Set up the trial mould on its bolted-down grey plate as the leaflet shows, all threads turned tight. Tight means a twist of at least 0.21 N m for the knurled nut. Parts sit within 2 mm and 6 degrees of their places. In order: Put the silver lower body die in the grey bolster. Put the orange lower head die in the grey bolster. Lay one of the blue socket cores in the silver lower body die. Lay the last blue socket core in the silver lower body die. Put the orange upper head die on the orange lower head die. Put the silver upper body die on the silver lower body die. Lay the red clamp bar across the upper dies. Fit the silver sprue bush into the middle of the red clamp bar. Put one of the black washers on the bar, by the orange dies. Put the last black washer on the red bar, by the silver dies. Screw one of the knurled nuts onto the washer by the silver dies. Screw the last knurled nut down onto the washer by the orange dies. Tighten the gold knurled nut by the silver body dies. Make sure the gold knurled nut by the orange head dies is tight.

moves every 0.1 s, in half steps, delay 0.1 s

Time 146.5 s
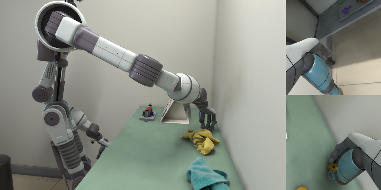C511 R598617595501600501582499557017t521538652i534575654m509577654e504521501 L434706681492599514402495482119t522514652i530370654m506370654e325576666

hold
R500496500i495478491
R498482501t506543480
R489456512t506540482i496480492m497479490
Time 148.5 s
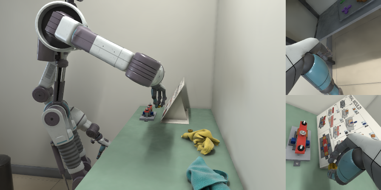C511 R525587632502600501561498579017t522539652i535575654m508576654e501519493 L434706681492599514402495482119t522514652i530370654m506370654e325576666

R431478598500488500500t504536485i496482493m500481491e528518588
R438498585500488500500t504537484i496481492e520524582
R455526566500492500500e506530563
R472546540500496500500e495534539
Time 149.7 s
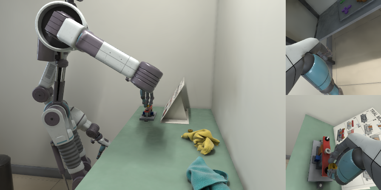C511 R508594655503600502553497585016t522539652i534575654m508576654e505530516 L434706681492599514402495482119t522514652i530370654m506370654e325576666

R500506500499500498500
R500508500
R500508500t503535485i497482493
hold
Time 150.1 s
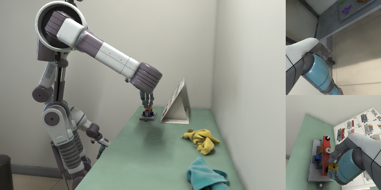C511 R508595655504600502553496585016t522539653i534574654m507576654e504531517 L434706681492599514402495482119t522514652i530370654m506370654e325576666

R500502500
hold
hold
R500504500
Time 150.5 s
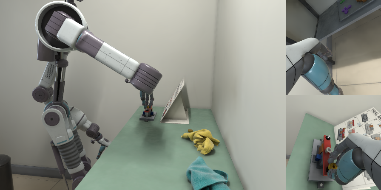C511 R508596655504600502553496585016t522539652i535574654m507576654e504531517 L434706681492599514402495482119t522514652i530370654m506370654e325576666

R500508500
R500510500
R501510502501502498500
R501506502501512498500
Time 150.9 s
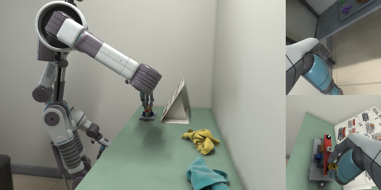C511 R508598655504600502553496585016t522539652i535574654m507576654e504532517 L434706681492599514402495482119t522514652i530370654m506370654e325576666

R502504499500524500500
R502504501499546502500e481542529
R502504501498568501500
R502504501499578498500e469564564
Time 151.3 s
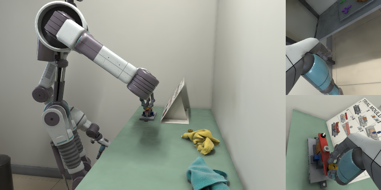C511 R508598655504600501573497568016t521539652i535574654m507576654e501538520 L434706681492599514402495482119t522514652i530370654m506370654e325576666

R502504501499576498500
R502504499498556499500
R502504499498536499500
R501504498498518499500
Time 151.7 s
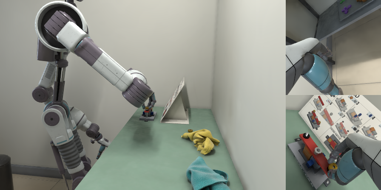C511 R508598656504600500596496528016t521539652i535573654m507576654e494550532 L434706681492599514402495482119t522514652i530370654m506370654e325576666

hold
hold
R512504498501502504500t502528490i496487495m500485493
R521504500502502508500t501510498i499495499m500495498
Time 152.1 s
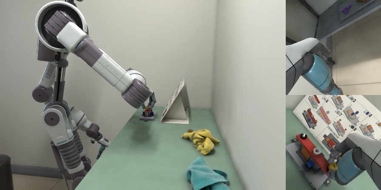C511 R508598656504600499597497523016t521539652i535573654m507576654e493552535 L434706681492599514402495482119t522514652i530370654m506370654e325576666

R526504511502500506500t500501500i500501500m500501500e510490505
R530504522t501502499i501502500
R533502526i501504500m500504501
R537502520t501510498i501503501m500503501
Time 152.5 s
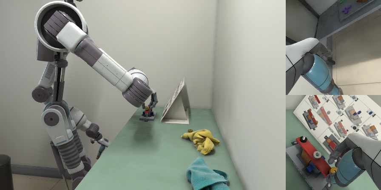C511 R511598659500600500597500523029t521526654i535573653m507576654e495551537 L434706681492599514402495482119t522514652i530370654m506370654e325576666

R542502508t498511498i500504501m500504501
R540502494500500500500t495506498i500508501m500507500
R533502484t494498499i499511500m501510500
R526500475t494491499i499512500m501511500
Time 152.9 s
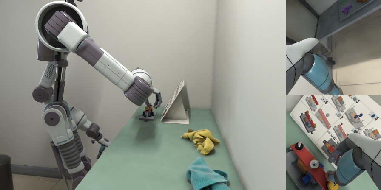C511 R519598661500600500597500522026t524535652i535580654m507582654e496550539 L434706681492599514402495482119t522514652i530370654m506370654e325576666

R513500473t495489500i499509500m501507500e504490472
R498502473t496489500m501503500e502494472
R484502475t497489501
R475504480t498489501
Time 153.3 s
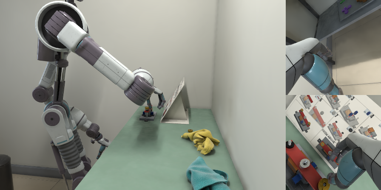C511 R522598655500600500597500522041t519530651i534591654m509591654e497548534 L434706681492599514402494482119t522514652i530370654m506370654e325576666

R470502492t501488502
R470502503t503489502
R473500514t505493502
R480500523t507497501
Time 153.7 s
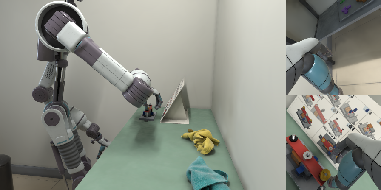C511 R516598654500600500597500523052t515519653i534591654m509591654e495550531 L434706681492599514402495482119t522514652i530370654m506370654e325576666

R490500528t508501501
R501500531t508505501e505498532
R514500525t507508500e508492527
R522500518t505511500
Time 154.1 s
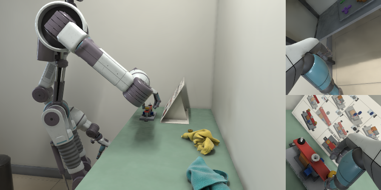C511 R514598659500600500597500523058t522513654i534591654m509591654e495551537 L434706681492599514402495482119t522514652i530370654m506370654e325576666

R528500508t502514499
R530500497t498514499
R529500485t496511499
R522500475t493507499
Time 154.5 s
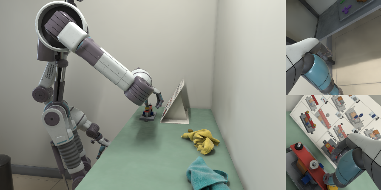C511 R519598661500600500597500522045t529526654i534591654m509591654e496549539 L434706681492599514402495482119t522514652i530370654m506370654e325576666

R510502470t492503499
R498502471t492499499
R486502475t494496500
R482502480t496493501e499498482
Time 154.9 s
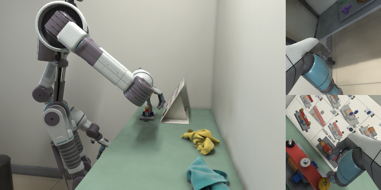C511 R521598655500600500597500522037t521534652i534591654m509591654e496549534 L434706681492599514402495482119t522514652i530370654m506370654e325576666

R484502490t498491501
Rt501490501
Rt502490501
Rt503491501
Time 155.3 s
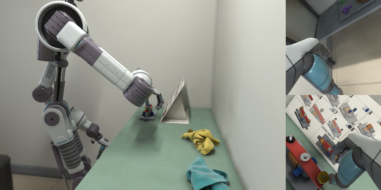C511 R519598653500600500597500523043t517528652i534591654m509591654e496549531 L434706681492599514402495482119t522514652i530370654m506370654e325576666

Rt505492501
Rt506494501
hold
R491500505t507497501
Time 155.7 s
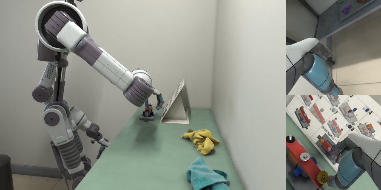C511 R519599653500600500597500523048t518523653i534591654m509591654e496549531 L434706681492599514402495482119t522514652i530370654m506370654e325576666

R481500508
R475500514t508498501
R475498522t509500501
R484498530t510503501
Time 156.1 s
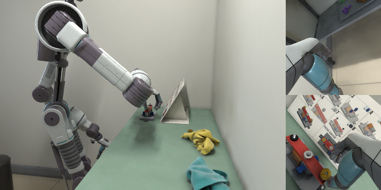C511 R515599654500600500597500523053t517518653i534591654m509591654e495550531 L434706681492599514402495482119t522514652i530370654m506370654e325576666

R496500535t510506500
R509500531t508510500
R521500523t504511499
R527500513t499511499e510490514
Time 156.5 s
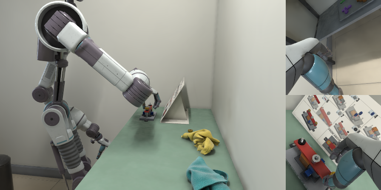C511 R515599660500600500597500523052t529519654i534591654m509591654e495551537 L434706681492599514402495482119t522514652i530370654m506370654e325576666

R530500502t496509499
R526500490t495506499
R521500481t493503500
R513500475t492500500
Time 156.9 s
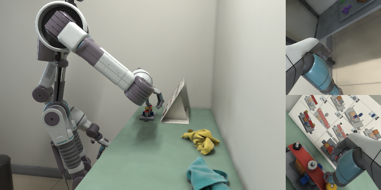C511 R520598660500600500597500522041t529530653i534591654m509591654e496549538 L434706681492599514402495482119t522514652i530370654m506370654e325576666

R504502472t491497500
R494502473t492494500
R482502476t494492500
R473502487t496491501
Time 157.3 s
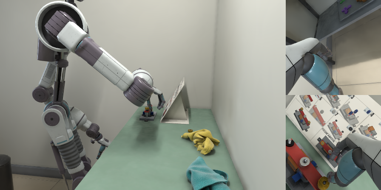C511 R521598655500600500598500522038t520532652i534591654m509591654e496549533 L434706681492599514402495482119t522514652i530370654m506370654e325576666

R470502497t499490501e498502499
R471502509t502490501
R477502520t505491501
R483500528t508494501
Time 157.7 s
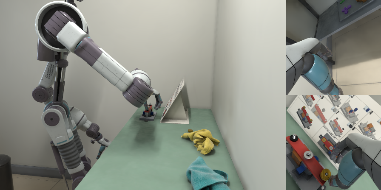C511 R516599654500600500597500523048t513523652i534591654m509591654e495550532 L434706681492599514402495482119t522514652i530370654m506370654e325576666

R493498531t510499501
R505498532t511505501
R518500526t509509500
R527500515t506513500
